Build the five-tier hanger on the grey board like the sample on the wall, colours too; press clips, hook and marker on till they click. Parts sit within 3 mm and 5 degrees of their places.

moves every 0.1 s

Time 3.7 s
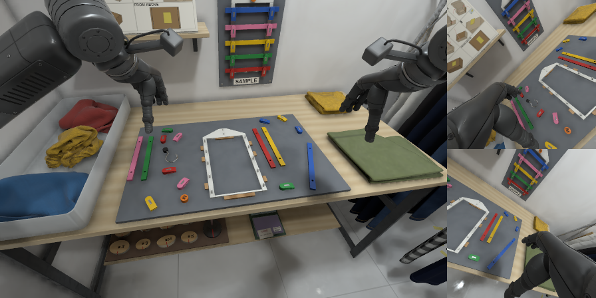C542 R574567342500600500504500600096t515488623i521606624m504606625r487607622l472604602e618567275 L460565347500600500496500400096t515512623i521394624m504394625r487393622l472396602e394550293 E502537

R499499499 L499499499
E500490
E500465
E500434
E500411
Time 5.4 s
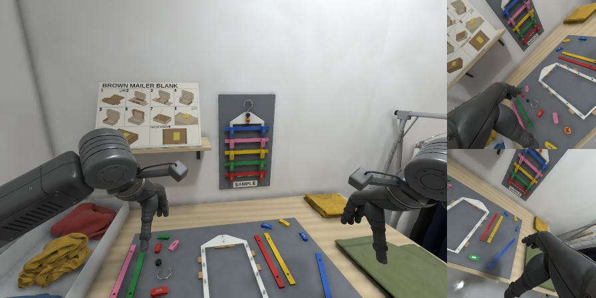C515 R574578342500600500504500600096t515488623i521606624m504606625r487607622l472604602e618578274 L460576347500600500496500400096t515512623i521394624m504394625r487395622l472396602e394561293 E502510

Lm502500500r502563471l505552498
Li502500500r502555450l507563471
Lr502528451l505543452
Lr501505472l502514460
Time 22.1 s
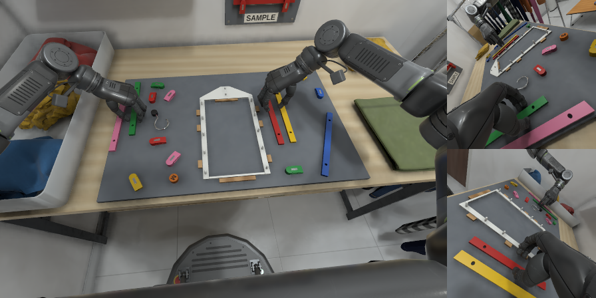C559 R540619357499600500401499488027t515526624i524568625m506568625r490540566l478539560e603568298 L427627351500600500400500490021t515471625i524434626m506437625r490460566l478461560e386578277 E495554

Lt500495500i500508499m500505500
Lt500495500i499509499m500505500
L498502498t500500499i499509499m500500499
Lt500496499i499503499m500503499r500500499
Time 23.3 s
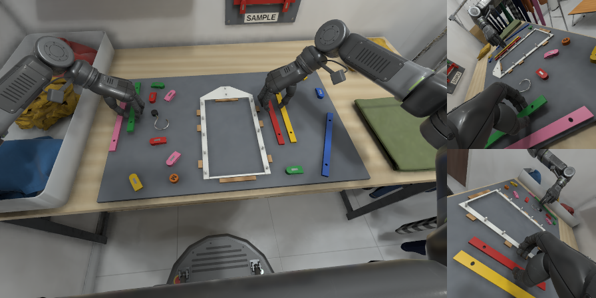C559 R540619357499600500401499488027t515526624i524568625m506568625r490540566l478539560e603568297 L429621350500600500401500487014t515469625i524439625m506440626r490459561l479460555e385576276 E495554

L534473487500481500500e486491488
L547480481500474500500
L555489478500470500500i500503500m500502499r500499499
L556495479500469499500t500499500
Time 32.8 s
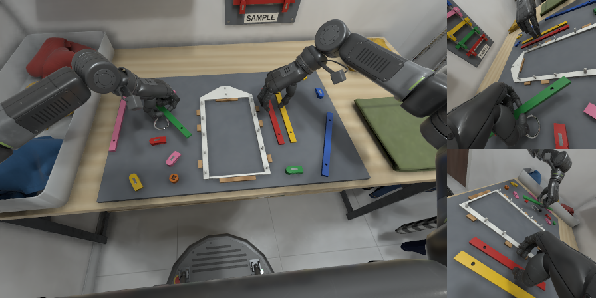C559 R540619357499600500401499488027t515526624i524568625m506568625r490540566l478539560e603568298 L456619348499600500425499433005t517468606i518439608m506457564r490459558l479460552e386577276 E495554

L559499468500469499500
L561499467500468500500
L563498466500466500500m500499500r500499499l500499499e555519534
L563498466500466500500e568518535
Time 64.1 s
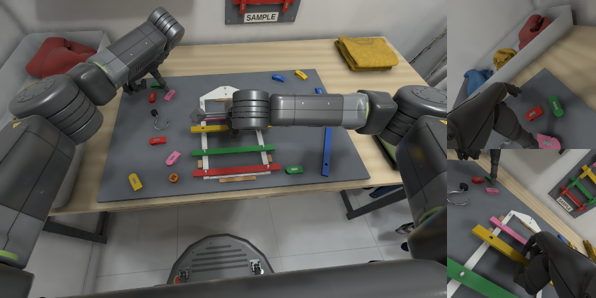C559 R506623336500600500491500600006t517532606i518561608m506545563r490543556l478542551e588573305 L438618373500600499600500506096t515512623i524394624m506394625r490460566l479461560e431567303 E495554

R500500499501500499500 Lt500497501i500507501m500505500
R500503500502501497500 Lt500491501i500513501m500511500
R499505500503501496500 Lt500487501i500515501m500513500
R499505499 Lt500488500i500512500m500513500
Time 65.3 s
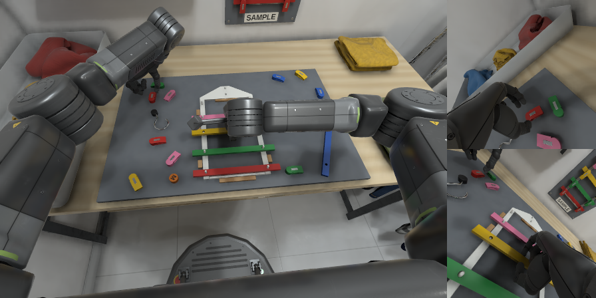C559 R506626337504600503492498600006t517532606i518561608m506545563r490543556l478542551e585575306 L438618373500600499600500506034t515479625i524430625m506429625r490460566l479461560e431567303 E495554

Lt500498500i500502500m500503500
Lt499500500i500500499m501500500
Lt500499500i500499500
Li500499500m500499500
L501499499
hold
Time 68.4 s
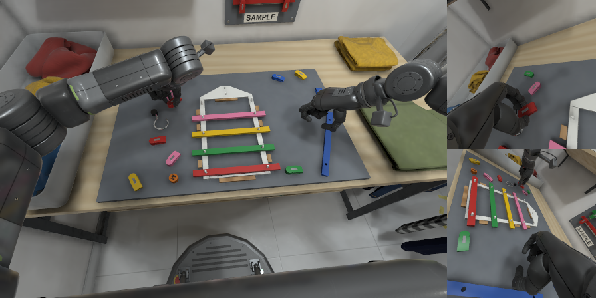C559 R568615334500600500414500551016t517525606i517568608m506543574r490540566l478539559e631555260 L462616356499600500573501431016t515468624i524437625m507437625r490459557l479460552e413570298 E495554

R540506497500480501500 L548499463500547499500e487499495
R525510497500486500500 L549499463499548499500e491499496
R511508498 L549498463499548500500r500499499l500499499e495498498
L548499463500548500500e498498499
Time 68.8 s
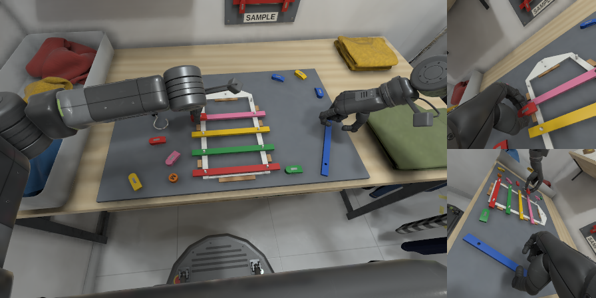C559 R580618334500600500405500533016t517525606i517568608m506543574r490540566l478539559e632555258 L482616341499600500515500401016t515468624i524437625m507437625r490458557l478459551e408570296 E495554

L549499462500548499500e501498501
L549499463499547499500e505498503
L550498462499548499500e510497505
L550498463500548499500e514496507
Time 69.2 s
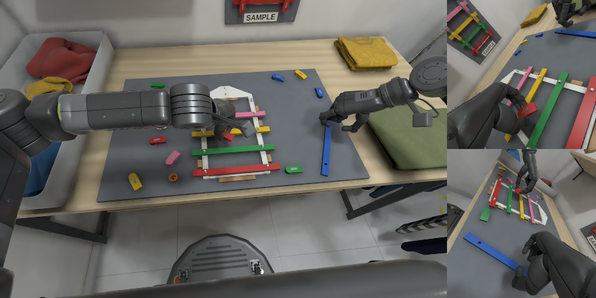C559 R580618334500600500405500532016t517525606i517568608m506543574r490540566l478539559e632555259 L502616326499600500450499413016t515468624i524437625m507437625r490458556l478458551e410569297 E495554

L550499463500549499500e520495509
L549499464500547499500e526495511
L546498466499544499500
L541499470499539499500
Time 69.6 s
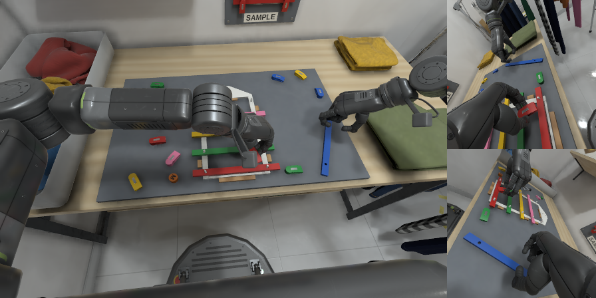C559 R580618334500600500405500532016t517525606i517568608m506543574r490540566l478539559e632555259 L521616311499600500407499462016t515468624i524437625m507437625r490458556l478458551e420566301 E495554

L530501479500529499500
L519504487500518499500
L508507494500508499500
L501507497
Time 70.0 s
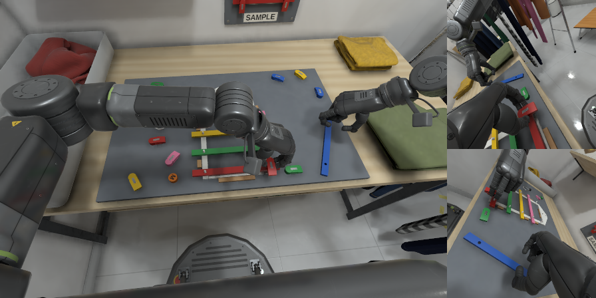C559 R580618334500600500405500532016t517525606i517568608m506543574r490540566l478539559e631555259 L530617305500600500401500490016t515468624i524437625m507437625r490458556l478458551e428567303 E495554

L499504499
hold
hold
hold
R499499499 L499499499
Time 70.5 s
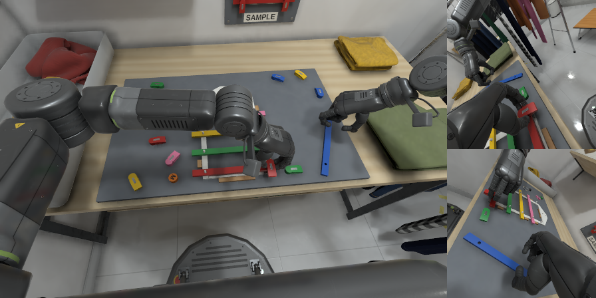C559 R580618334500600500405500532016t517525606i517568608m506543574r490540566l478539559e632555259 L530619305500600500400500491016t515468624i524437625m507437625r490458556l478458551e428568303 E495554

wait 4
L499499499
hold
hold
L496501499500500498500
L495503498501500495500
L496505498
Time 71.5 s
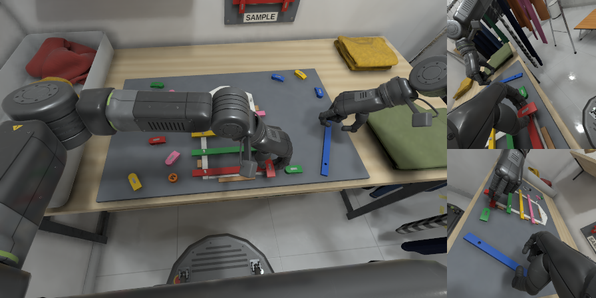C559 R580618334500600500405500532016t517525606i517568608m506543574r490540566l478539559e631555259 L530619305502600500400502490016t515468624i524437625m507437625r490458556l478458551e425570302 E495554

L497505499
L499504499
L499503499
L499502499t502484495m499510496r500499500
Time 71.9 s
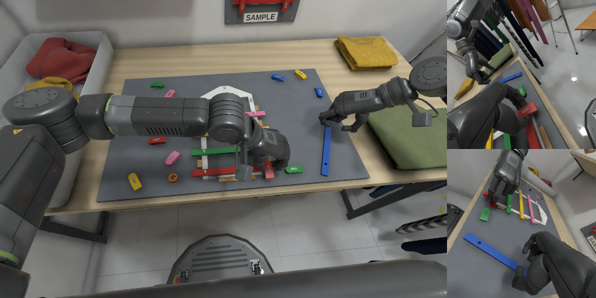C559 R580618334500600500405500532016t517525606i517568608m506543574r490540566l478539559e632555259 L529622305505600501401505490016t515468624i524437625m507437625r490458556l478458551e424571301 E495554

hold
hold
Lt502488497i499507498m500507497
L499498499t500496499i500502499m500502499
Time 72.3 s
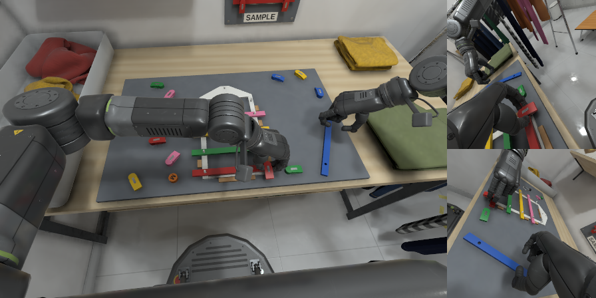C559 R580618334500600500405500532016t517525606i517568608m506543574r490540566l478539559e632555259 L529622305504600501401505490016t516468624i524437625m506437625r490457556l478458551e424572301 E495554

Lt500501500i500499500m500499500
Li500498500m500498500
Lt500501500i500498500m500498500
Lt500502500i500498500m500498500
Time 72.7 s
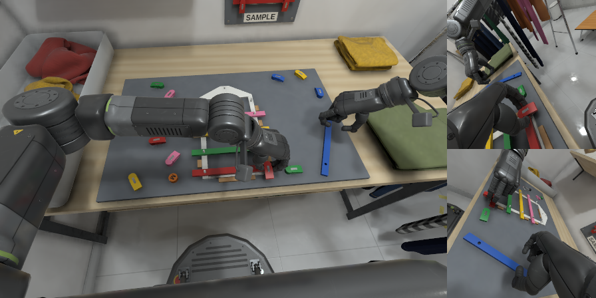C559 R580618334500600500405500532016t517525606i517568608m506543574r490540566l478539559e632555259 L529622305504600501401504490020t515470624i524435625m506435625r490457556l478458551e424572301 E495554

Lt500506500i500495500m500495500r500501501l500501501
Lt500506500r500500503
Lt500505500r500502506l501502505
Li499499500r500501504l501501503
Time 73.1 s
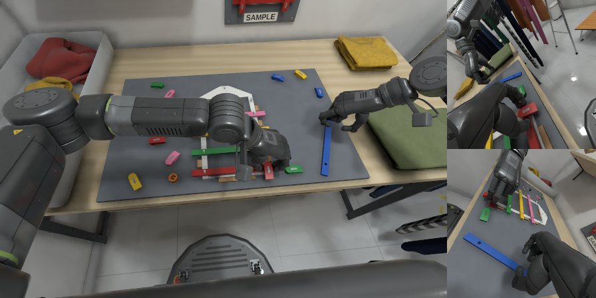C559 R580618334500600500405500532016t517525606i517568608m506543574r490540566l478539559e632555259 L529622305504600501401504490030t515476624i524430625m506430625r490458559l478459553e424571301 E495554

Lr500503504l501501506
Lr500502503l500501504
Lr500501503l500501504
L499496499l500500502
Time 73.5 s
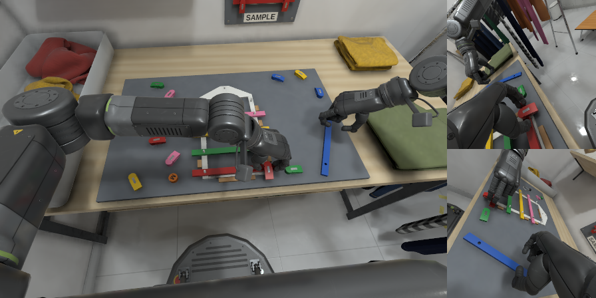C559 R580618334500600500405500532016t517525606i517568608m506543574r490540566l478539559e632555259 L529622305504600501401504490032t515476624i523430625m506430625r490461564l478461558e424571301 E495554

L499493499r500499502
L502490500
L506489501500500501500
L512490503499500502500
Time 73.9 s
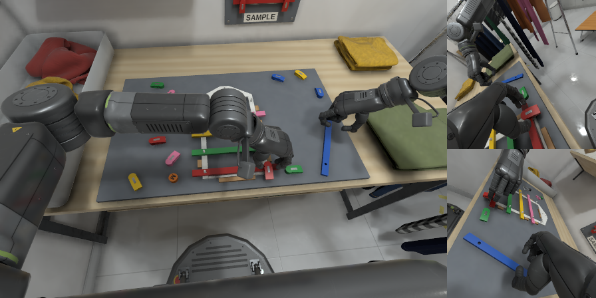C559 R580618334500600500405500532016t517525606i517568608m506543574r490540566l478539559e632555259 L530619305504600501401504491032t515477624i523430625m506430625r490460566l478461560e426570302 E495554

L517494506499499503500e523490506
L516499505
L511503503500500502500
L504507501
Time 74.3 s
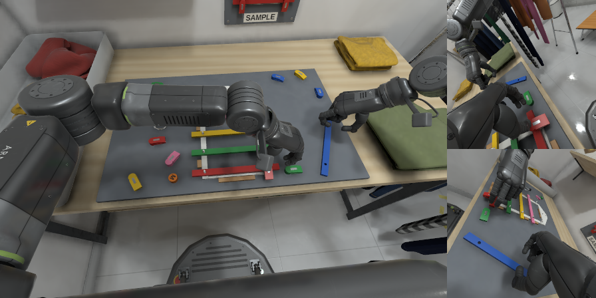C559 R580618334500600500405500532016t517525606i517568608m506543574r490540566l478539559e631555259 L536618307501600500401501490032t515477624i523430625m506430625r490460566l478461560e433568304 E495554

L500510500
L499511499
L498514499
L498515499
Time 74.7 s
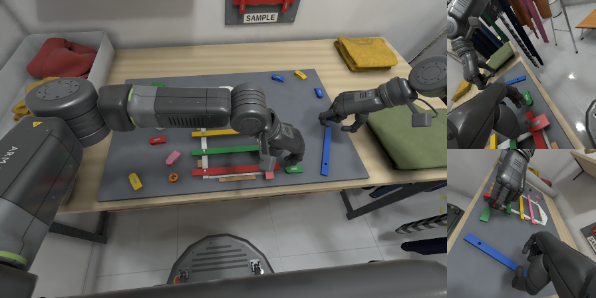C559 R580618334500600500405500532016t517525606i517568608m506543574r490540566l478539559e632555259 L537620308500600500400500490032t515477624i523430625m506430625r490460566l478461560e435569304 E495554

hold
hold
Lt500499501
hold
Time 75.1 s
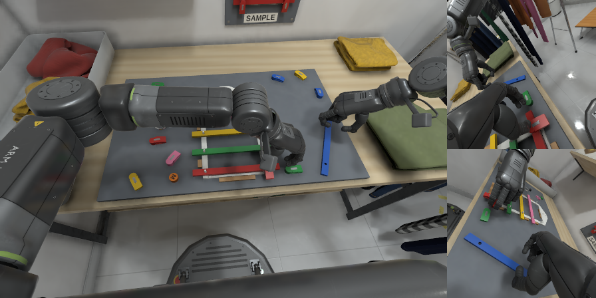C559 R580618334500600500405500532016t517525606i517568608m506543574r490540566l478539559e632555259 L537620308499600500400499490032t515477624i523430625m506430625r490460566l478461560e435568304 E495554

R499500501 L497512500
R500506502 L497504500
R500513502500499501500 L496494500
R499520501 L491489499
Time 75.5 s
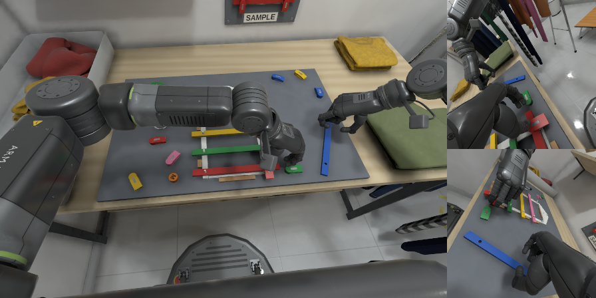C559 R580621334500600500405500532016t517525606i517568608m506543574r490540566l478539559e631556260 L536619308498600499400498490031t515476625i523430625m506430625r490460566l478461560e435568304 E495554

R498523500500500500500 L482486496
R498521499 L465486492500499499500
R499518499t501503500i501497500 L451486490e453490491
R499512499t501505500i501495500 L439488488500498499500e442491484
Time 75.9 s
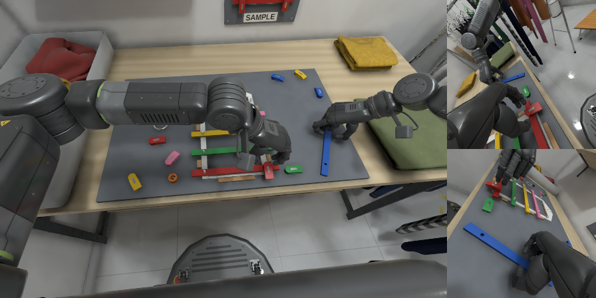C559 R580629334500600500405500532016t517525606i517568608m506543574r490540566l478539559e630558261 L527615306500600500401500489031t515476625i523430625m506430625r490460566l478461560e421565302 E495554

R499507499i501495500 L435491487e437492477
Ri500495500 L432493486500499500500
R501501498i500495500 L432493486500499501500
Rt500502500i500495500 L432494486
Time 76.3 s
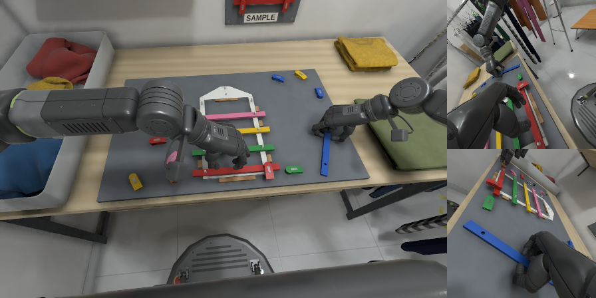C559 R580631335499600500405499532008t517530606i518563608m506543574r490540566l478539559e631559262 L501611301501600501401501487031t515476625i523430625m506430625r490460566l478461560e396563290 E495554

Rt500502500i501495500 L433494486499499501500
Rt500499500i500499500 L433494486499498501500
Rt500501499i500497499m500500499r500500499 L433494487e450488436
R500495497t501504497i501495497m500500497r500500497l501500497 L436494488500499501500e459487435
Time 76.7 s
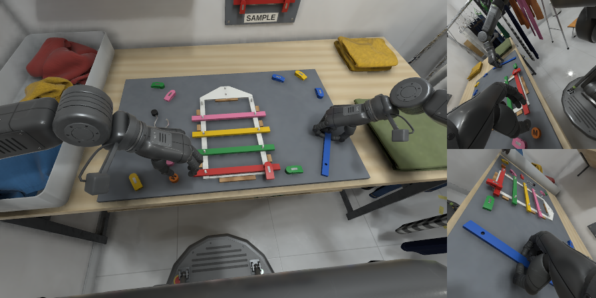C559 R580631335499600500405499532007t517530606i518561608m506543574r490540566l478539559e631559262 L471609295500600500401500485031t515476625i523430625m506430625r490460566l478461560e374560267 E495554

R499488497500501499500t501506497i501494497 L443494489500499500500
R493477501500503499500m500500497r500500497 L458495492
R485472506500506500500t500506498i501493497m500500497r500500497l501500498 L473497495
R471474514500512500500m500500497l500500498 L487499498
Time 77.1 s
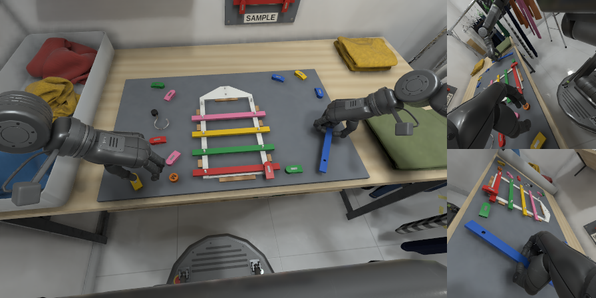C559 R579626335500600500406500535006t518532606i518561607m506544571r490540562l479539557e631557261 L454607292501600501401501484031t515476625i523430625m506430625r490460566l478461560e365557248 E495554

R458480521500518500500m500500497r500500497l500500498 L495500500
R448489525500523500500m500500497r500500497l500500498
R443495527500526500500e481500539
R441499527500527500500m500500497r499501498l500501498e476499544
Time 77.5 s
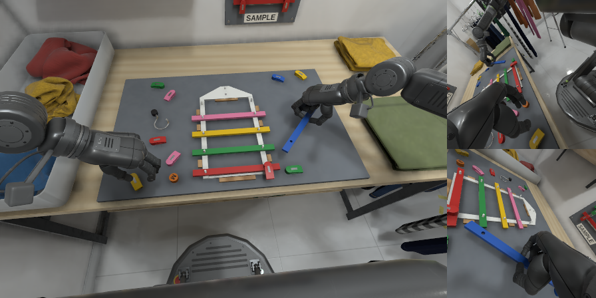C559 R559619344500600499421501562005t518532606i518561608m506544567r491540559l479540554e627557272 L452607292500600500401500484031t515476625i523430625m506430625r490460566l478461560e364556246 E495554

R440499527501527500500
R440499527501527500500
R441499528501527500500m500501498r500501499l500501498
R441499528501527500500
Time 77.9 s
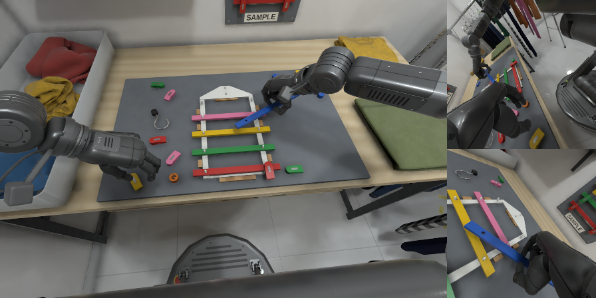C559 R535619355500600500449501586005t518532606i518561608m506544564r490541557l478541552e612558291 L452607292500600500401500484031t515476625i523430625m506430625r490460566l478461560e364556246 E495554

R441500527501527500500
R445500526500526500500m500501499r500501499e439506540
R452500523500523500500e441504532
R465502516501517500500e454504521
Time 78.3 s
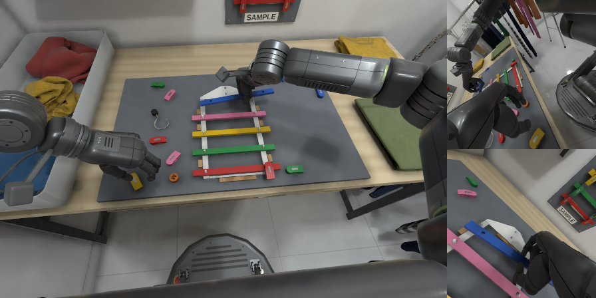C559 R513619366500600499481501598006t518532606i518561608m506545563r490542556l478541551e589561308 L452607292500600500401500484031t515476625i523430625m506430625r490460566l478461560e365556246 E495554

R478505509501511500500
R491508504
R498509501
hold
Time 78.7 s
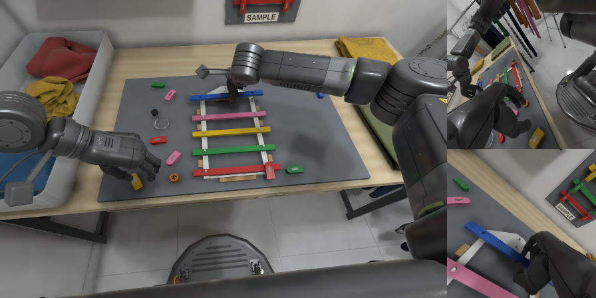C559 R507622369500600500491500600006t518532606i518561608m506545562r490542556l478541551e581563311 L452607292500600500401500484031t515476625i523430625m506430625r490460566l478461560e365556246 E495554

R501502499
hold
hold
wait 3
L502499499
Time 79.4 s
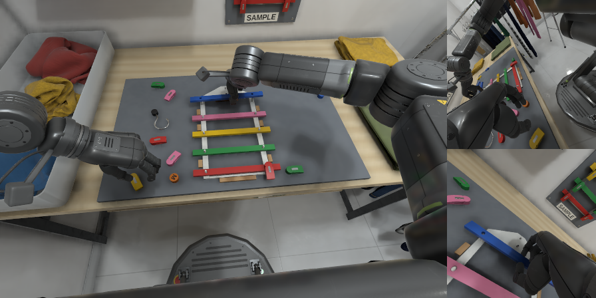C559 R507623369500600500490500600006t518532606i518561608m506545562r490542556l478541551e581564311 L452607292500600500401500484031t515476625i523430625m506430625r490460566l478461560e365556246 E495554

R502498500
L502499499
hold
R501499499
hold
